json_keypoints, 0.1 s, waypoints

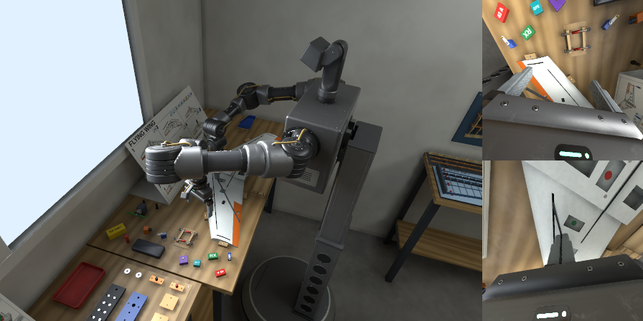R 490 -2 76, 0 0 -100, -66 -75 0, 2. L 400 293 180, 0 0 -100, 97 -26 0, 110. Base. Camera -103 1012 1116, 33 -71 -62, -89 -45 4
{"right": {"points": [490.9, -1.8, 196.3, 497.6, 6.1, 76.3, 483.3, -10.3, 76.4]}, "left": {"points": [399.9, 292.8, 299.8, 462.5, 276.5, 179.6, 336.9, 309.8, 179.9]}, "base": [0.0, 0.0, 0.000]}

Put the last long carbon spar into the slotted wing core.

{"right": {"points": [510.0, 1.2, 183.8, 518.5, 7.0, 63.8, 502.1, -4.4, 63.8]}, "left": {"points": [400.9, 293.8, 300.0, 463.2, 276.9, 179.7, 337.4, 309.7, 180.2]}}
